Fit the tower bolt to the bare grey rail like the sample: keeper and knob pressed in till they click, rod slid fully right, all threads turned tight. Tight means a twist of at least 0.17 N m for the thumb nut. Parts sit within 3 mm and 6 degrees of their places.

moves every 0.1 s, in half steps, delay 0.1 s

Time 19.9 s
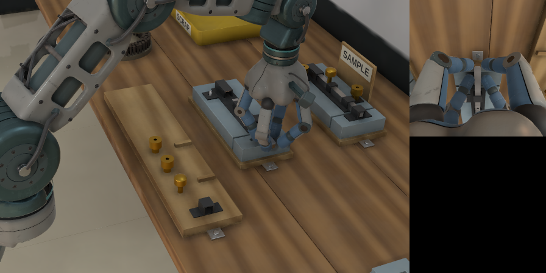C535 R537673496500600501408499539025t500478655i522500656m500522656r478500656e479588458

R515504464498500499500t500497502i503500501m500503501r497500501
R509504477
hold
R502500497
Ri501500500
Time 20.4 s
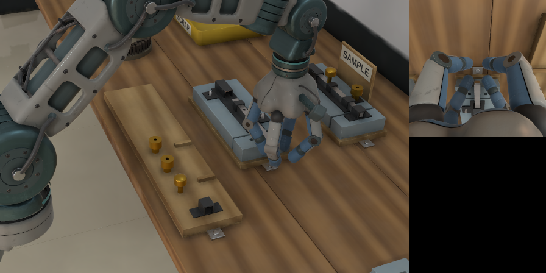C535 R539674491500600500408500539030t500475657i524500657m500525657r476500657e479588456

hold
Rt500504500i496500500m500496500r504500500
hold
Rt500505500m500496500r505500500
Rt500505500i495500500m500495500r505500500
Rt500505500i495500500r505500500
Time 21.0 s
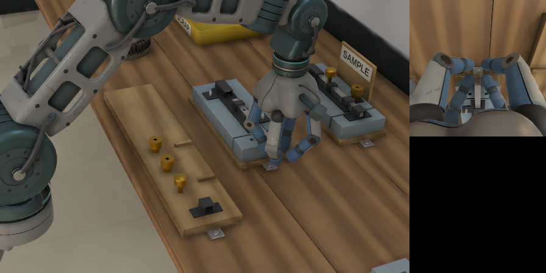C535 R539674491500600500408500539022t500480657i521500657m500521657r480500657e479589456

Rt500504500m500495500r504500500
Rt500503499i496500498m500496498r505500498
Rt500509495i487500493m500486493r514500493
Rt500503499i495500498m500496498r504500498
R497500505t500506498i491500496m500491496r509500496
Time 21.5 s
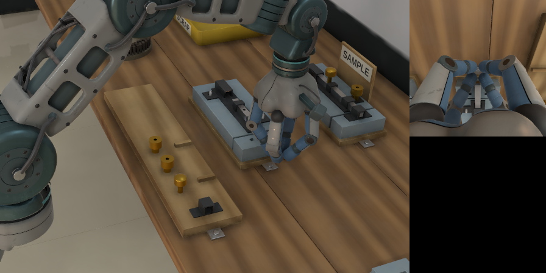C535 R539674491500600500408500539005t500488655i512500654m500512654r489500655e479589456

R495500511t500499501i501500501m500501501r499500501
R493500517
R491500520t500496502i504500503m500504503r496500503
R487500525r496500502
R486500531t500498501
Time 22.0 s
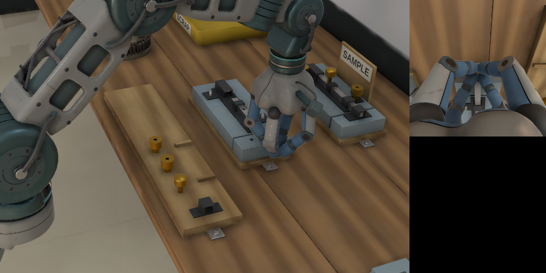C535 R537674495500600500408500539009t500486657i514500656m500514657r487500657e478588458

R487500532r497500501
R488500531
R488500528r499500500
R489500526
R490500522
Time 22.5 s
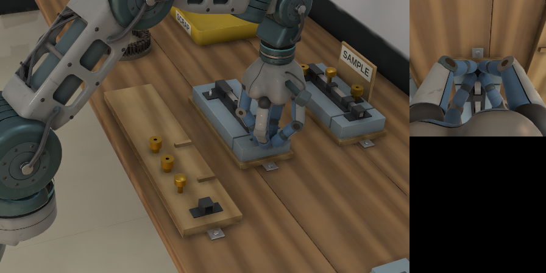C535 R534674503500600500408500539012t500484657i515500658m500516658r484500658e478589463

R493500517r501500500e498508503
R494500513e501506506
R497500508e499502504
hold
hold
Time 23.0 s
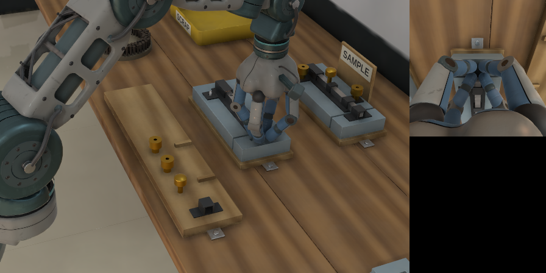C535 R532674507500600500408500539012t500484657i515500658m500516658r485500657e477590464

R501496496
R503488492
R503464492
R503446495
R501462498
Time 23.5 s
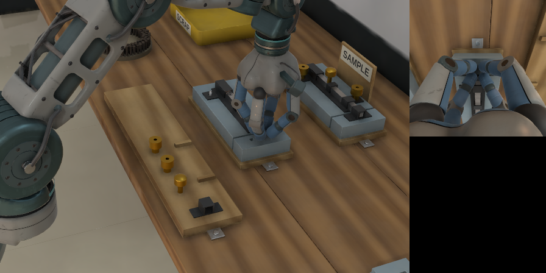C535 R533669505500600500408500539012t500484657i515500658m500516658r485500657e476587463

R500488500
R500500500
hold
R498498499t500494500i506500500m500506500r494500500
R494494488t500485500i515500500m500515500r485500500
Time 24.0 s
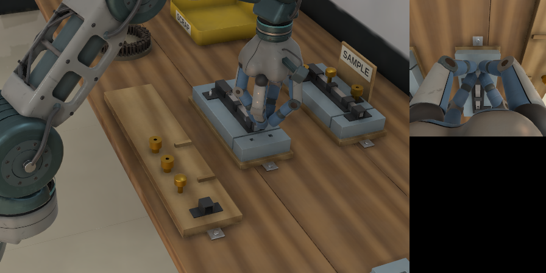C535 R533666505500600500408500539014t500483657i516500658m500517658r484500657e476587463

R487488476
R475484458
R463486440
R452490418r498500500
R445496404
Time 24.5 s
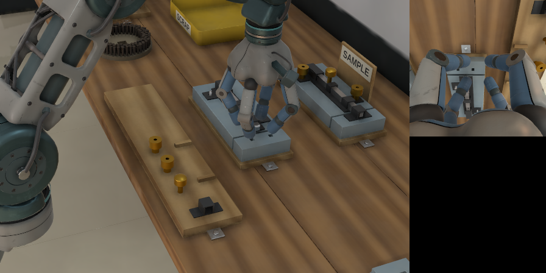C535 R525663492501600500408500539042t500470657i530500658m500530658r470500658e468580451

R442500398
R440504400
R446508409
R453514421
R463520438
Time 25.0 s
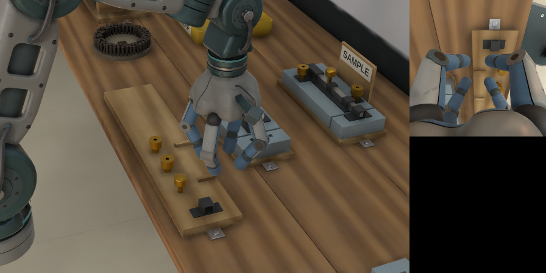C535 R510664467501600500408500539042t500469657i530500658m500531658r470500658e452572433

R473522455
R486522475
R496520492
R500512500
hold
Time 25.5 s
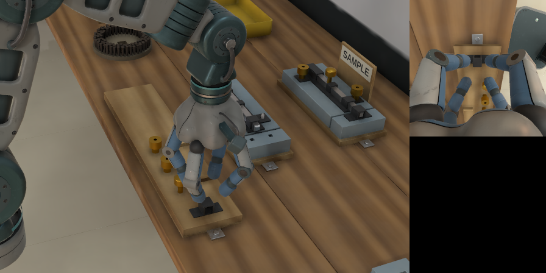C535 R506670461500600500408500539042t500469657i530500658m500531658r470500658e450572429

hold
R500516500
R501532498
R501538498
R500534500
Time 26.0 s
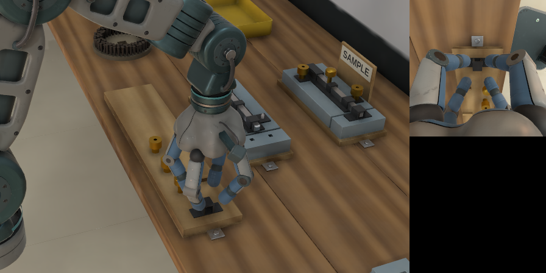C535 R506675461500600500408500539042t500469657i530500658m500531658r470500658e452573431

R500526500
R500516500
R500506500
R500502500
hold
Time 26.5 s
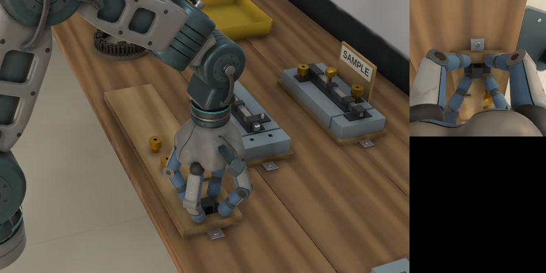C535 R506679461500600500408500539042t500469657i530500658m500531658r470500658e454574432

hold
Rt500506500i493500500m500493500r506500500
Rt500504499i495500498m500495498r504500498
Rt500511496i482500493m500482493r517500493
Rt500505500i495500500m500495500r505500500
Rt500502502r501500502
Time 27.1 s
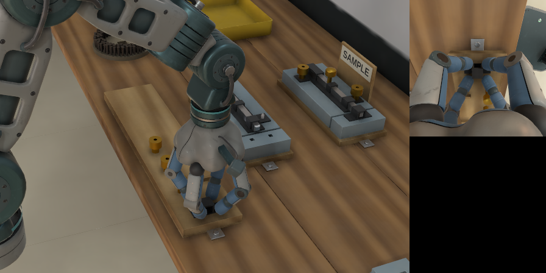C535 R506679461500600500408500539026t500477656i522500656m500521656r477500655e454574431

Rt500504498i492500497m500493497r507500497
Rt500514491i476500486m500477486r523500486
Rt500523485i465500475m500465475r535500475
R500498500r534500477
R500484500t500521488m500468478
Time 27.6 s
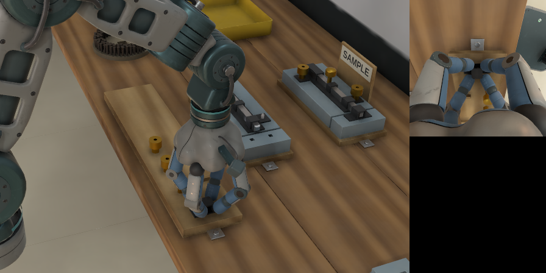C535 R506679461500600500408500539022t500478655i519500655m500520655r478500655e454574432

R502470501i468500478
R506452509
R513442524
R528446554
R543458581
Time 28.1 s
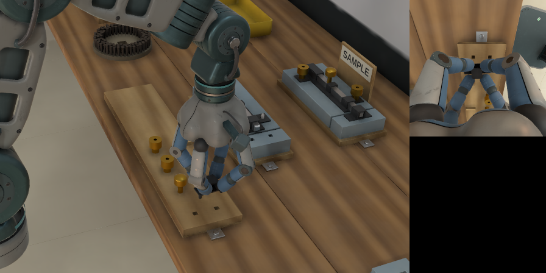C535 R510667466500600500408500539022t500478655i519500655m500520655r478500655e453573433

R554472598e554524562
R555482599
R555492599
R555498599
R550506593
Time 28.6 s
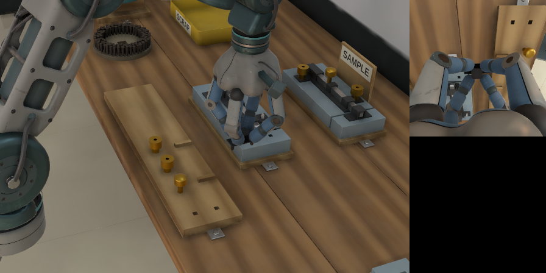C535 R524662493499600500408499539022t500478655i519500655m500520655r479500655e468580452

R543510579
R532518559499500497500
R521526539
R512526518
R504520505
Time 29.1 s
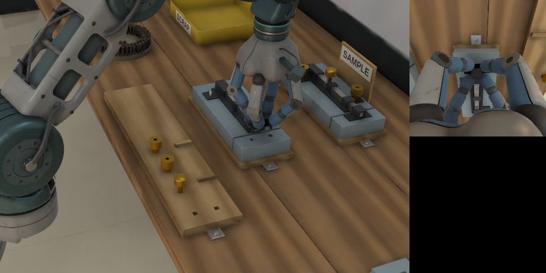C535 R532668507500600499408500539022t500478655i519500655m500520655r478500655e476588464

R500510500
hold
hold
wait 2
R498502499503504502500
R498504496507510505500
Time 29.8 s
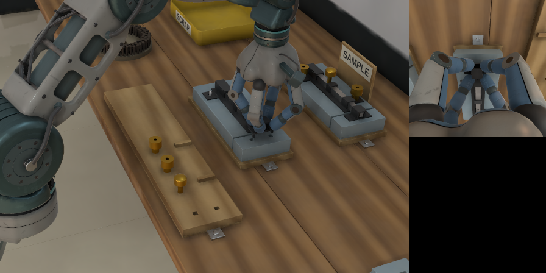C535 R532669507500600500408500539022t500478655i519500655m500520655r478500655e476588464

R499508494t500520489m499468478r534500477
R499510497m499468477
R499512502m499468477
R500512500m499468478
R501512498m499468478r534499476
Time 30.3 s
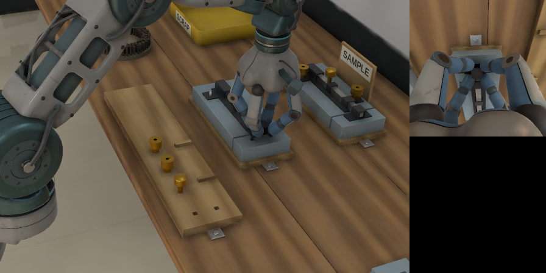C535 R532672506498600502410498543022t500478655i519500655m500520655r479500655e477588463

R500510500i469499478m498468478r534499476
R500510500i469499478m498468478r534499476
R501510498i469499478m498468478r534499476
R501512498i469499479m498468478r534499476
R501516498i469499479m498468478r534499476
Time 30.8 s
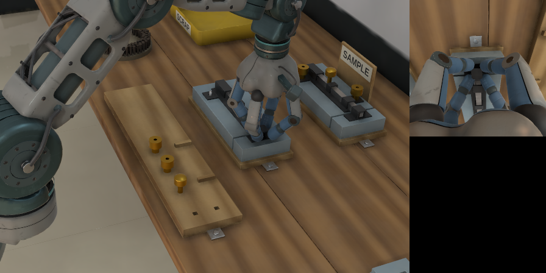C535 R532674506499600503410498543022t500478655i519500655m500519655r478500655e478589463

R501520498499500502500i469499479m498468478r534499476
R501526498i469499479m498468478r534499476
R501528498t500521488i469500478r533500478
R503502499
R503500499499500502500
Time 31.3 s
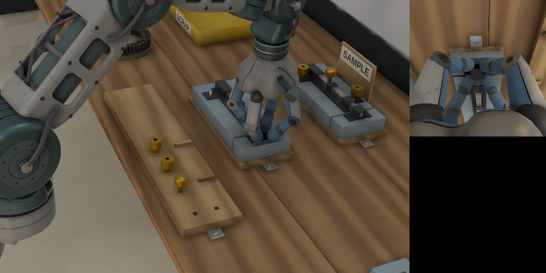C535 R532674507499600503410498543022t500478655i518500654m500519655r478500655e478589463

hold
hold
hold
hold
R502498497
R502496497
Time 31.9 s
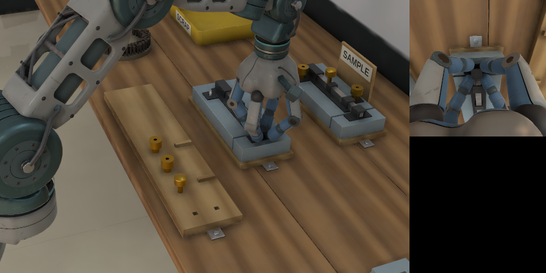C535 R532674507498600502410498543022t500478655i519500654m500520655r478500655e478589463

hold
hold
R500500500
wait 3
R501498498t500513493i480500488m500479488r521500488
R501496498t500502499i496500498m500496498r504500498
Rt500499500i501500500m500501500r499500500
R501494498
R501488498
R501478498
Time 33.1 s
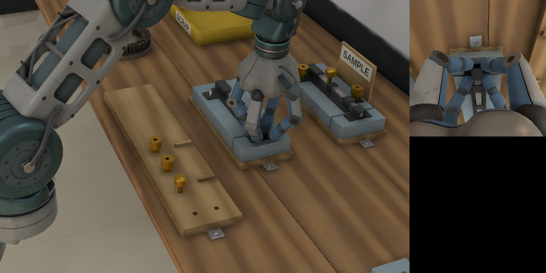C535 R532673506498600502410497543027t500477655i521500655m500523656r475500656e478589463

R495468494t500501500i498500499m500497499r502500499
R476462478t500501500i500500499m500499500r502500500
R454462458500498500500t500498501i504500501m500503501r499500501
R429468434498498499500t500497502i506500503m500505502r497500502
R417478420497496501500t500496502i506500503m500505502
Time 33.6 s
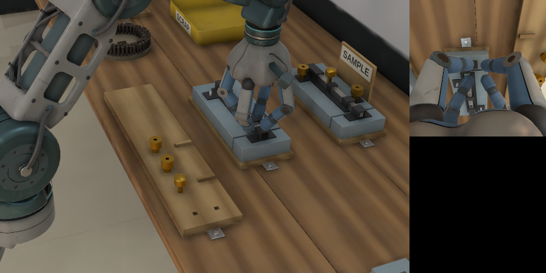C535 R523664498499600502409499542028t500476656i523500655m500523656r476500656e468580454

R410488416497496501500m500504501r497500501
R412496417i503500501
R419500424497498501500
R430506436497496501500t500499500m500501500
R445512450
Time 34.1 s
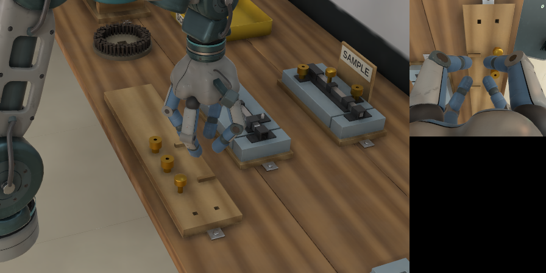C535 R501663478501600501408500539034t500473657i527500657m500527657r473500657e449571435

R462514464
R481518482
R493516493
R498510499
hold
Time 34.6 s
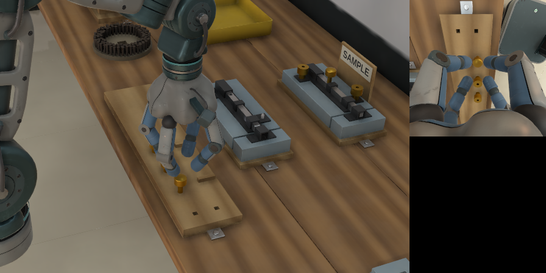C535 R496666472500600500408500539035t500473657i527500657m500527657r473500657e445570431

hold
R501516503
R501534503
R501542503
R500538500
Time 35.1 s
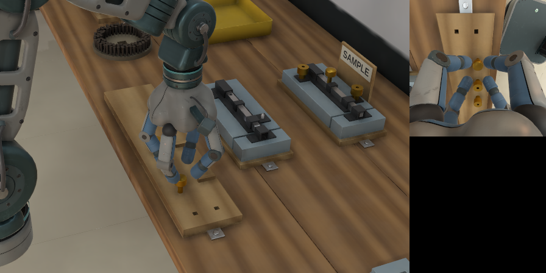C535 R496672473500600500408500539035t500473657i527500657m500527657r473500657e448571433

R498528499
R500516500
R500508500
hold
hold
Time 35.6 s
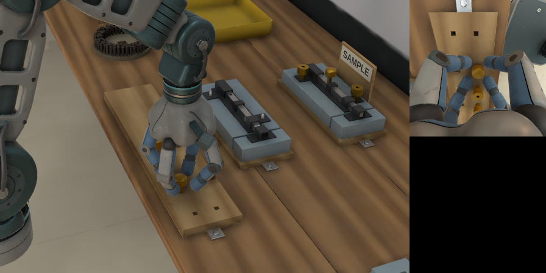C535 R496677473500600500408500539035t500473657i527500657m500527657r473500657e449572435

hold
Rt500511500i488500500m500489500r511500500
hold
Rt500506500i495500500m500495500r505500500
Rt500506497i489500495m500490495r510500495
Rt500514491i476500485m500476486r523500486
Rt500523486i464500475m500465476r535500476
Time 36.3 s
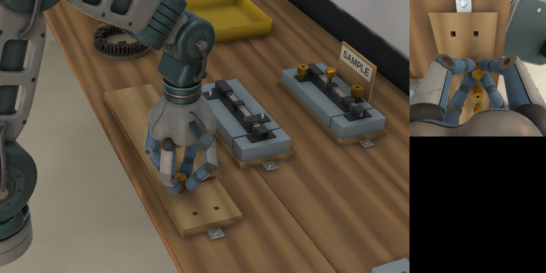C535 R496677473500600500408500539017t500482657i518500657m500518657r482500656e449572435

R500490500t500517490i471500482m500472483r527500483
R500476500t500515492i474500484m500475485r524500485
R503460507
R506444519
R517440546
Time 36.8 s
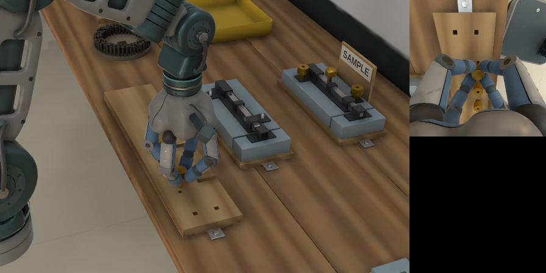C535 R496670474500600500408500539015t500483656i517500656m500517656r483500656e447570433

R528446578t500517490i471500481m500472482r528500482
R536460603t500520488i467500477m500468478r531500479
R539472612t500522486i464500473m500465474r534500475
R539480615
R539488615i465500474m500465475e550534589
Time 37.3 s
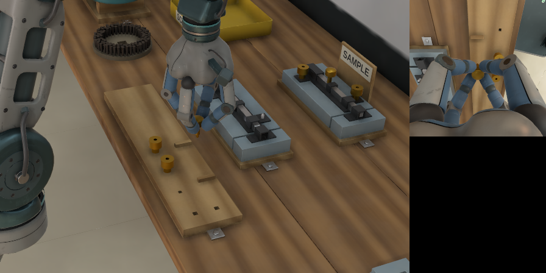C535 R505659497500600500408500539014t500483655i517500656m500517656r483500656e457574451

R541494616
R539498615
R537502611
R534506599
R527512580
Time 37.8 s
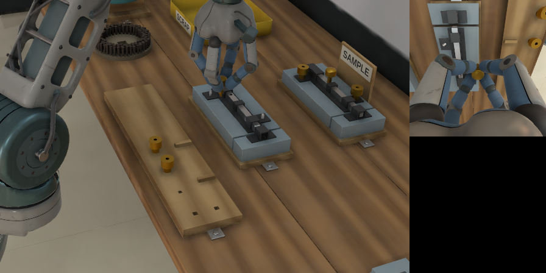C535 R515658527499600500408499539014t500483655i517500656m500517656r483500656e469585476

R521520558
R512524535
R505524513
R502516501
R500506500
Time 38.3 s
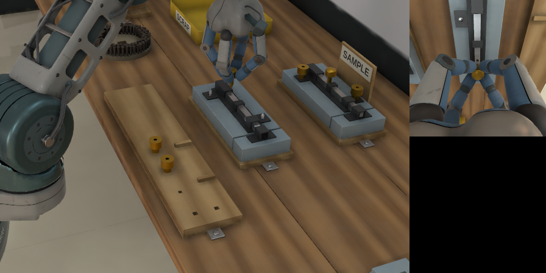C535 R519663538499600500408500539014t500483655i517500656m500517656r483500656e473591484

hold
hold
hold
R501502498
R501506498
R501510498502500501500
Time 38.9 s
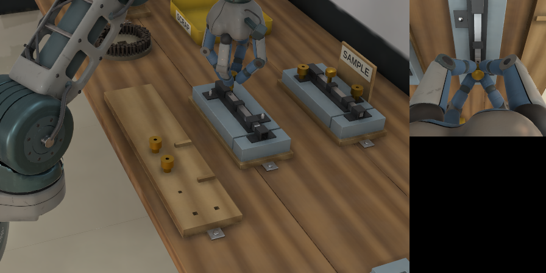C535 R519664538500600500408500539014t500483655i517500656m500517656r483500656e473591484

R500512500
R501512498501500503500t500519489i467500477m500468478r531500479
R498510499t500514493i474500484m500475485r524500486
R500510500m500475484r524500485
R500512500
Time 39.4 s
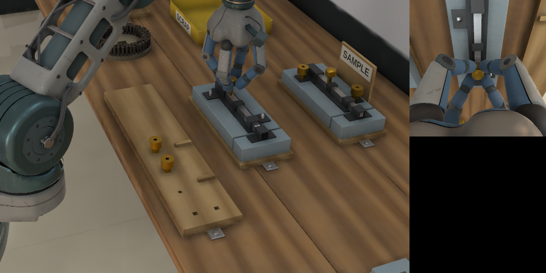C535 R519667538498600501408498539015t500483656i517500656m500517656r483500656e474592484

R501512498
R501514498t500515492i472500482m500473483r526500484
R500518500500500500500t500518490i469500479m500470480r530500481
R500524500t500520488i466500475m500467476r533500477
R500526500t500521487i464500474m500465475r534499476
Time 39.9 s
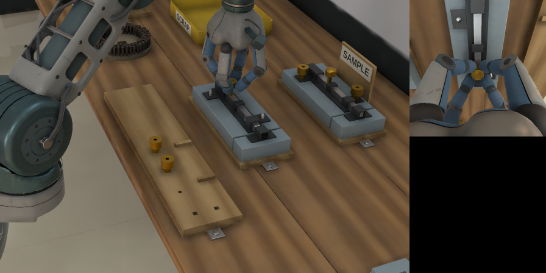C535 R519668538499600502408499539014t500483655i517500656m500517656r483500656e474592484

R502502501500500500500t500522486r534500475
R502502501499500502500
hold
R500502500
hold
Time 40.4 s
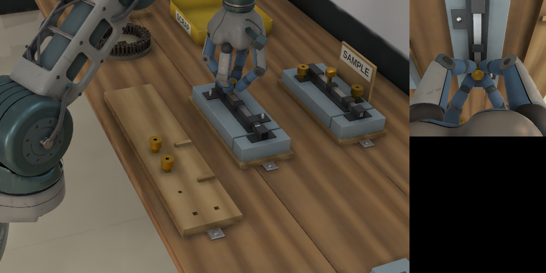C535 R519668538498600501408498539014t500483655i517500656m500517656r483500656e474592484

hold
R498500499
R498498499
Rt500520488i467500477m500468478r532500478
R500498500t500515492i474500484m500475485r525500485
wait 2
R501498498m500475484
R502500497
R503500492
